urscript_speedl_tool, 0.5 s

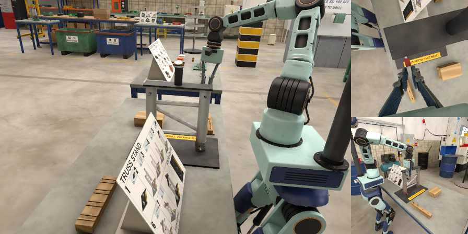R 155 371 1130, -11 99 -9, -99 -10 11, 13. Base. Camera 671, 2 42 91, 100 -4 0

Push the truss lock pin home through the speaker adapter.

speedl(in_tool([0.024, -0.001, -0.004, -0.12, 0.01, -0.02]), a=5)
rq_move(255)
set_base([0.000, 0.000, 0.000])
